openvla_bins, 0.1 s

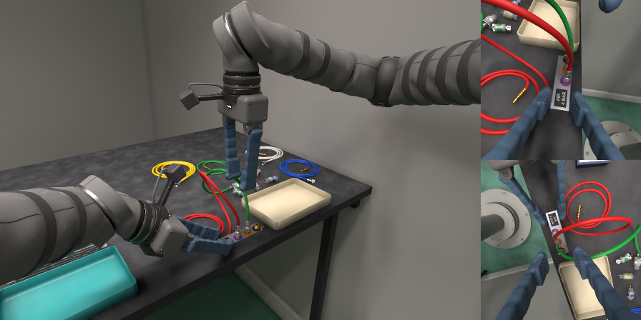R 0 33 561, -1 92 40, -52 -35 78, 38. L -43 159 574, 63 36 69, 61 32 -73, 27. Camera 396, 1 -92 -39

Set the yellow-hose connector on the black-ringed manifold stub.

125 120 134 120 137 137 69 128 128 128 128 128 128 35
